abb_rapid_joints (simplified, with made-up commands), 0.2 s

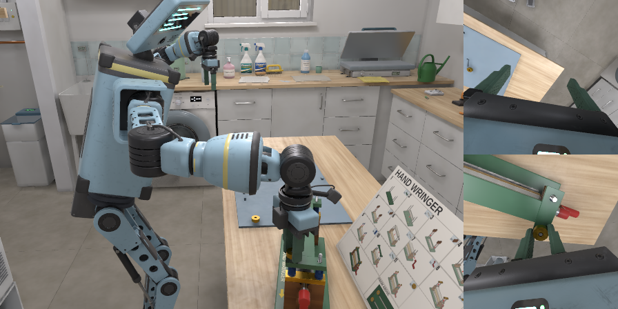R joints 100 100 -85 74 -88 88 -28, 278 -745 179, 0 -1 -100, 5 -100 1, 27. L joints 122 63 -79 117 -72 108 -122, 388 304 335, 0 1 -100, 0 100 1, 110. Torso joints 470. Base. Camera -56 -1338 689, 29 88 -38, 95 -32 -1
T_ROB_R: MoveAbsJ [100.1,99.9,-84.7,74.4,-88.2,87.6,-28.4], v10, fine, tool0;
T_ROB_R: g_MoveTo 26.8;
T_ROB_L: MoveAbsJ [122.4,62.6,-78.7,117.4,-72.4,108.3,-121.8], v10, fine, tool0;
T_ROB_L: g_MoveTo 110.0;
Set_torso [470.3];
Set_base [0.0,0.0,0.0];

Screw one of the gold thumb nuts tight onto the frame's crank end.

T_ROB_R: MoveAbsJ [98.0,100.0,-83.1,74.6,-87.8,87.1,-1.3], v50, fine, tool0;
T_ROB_R: g_MoveTo 0.0;
Set_base [0.0,0.1,0.0];
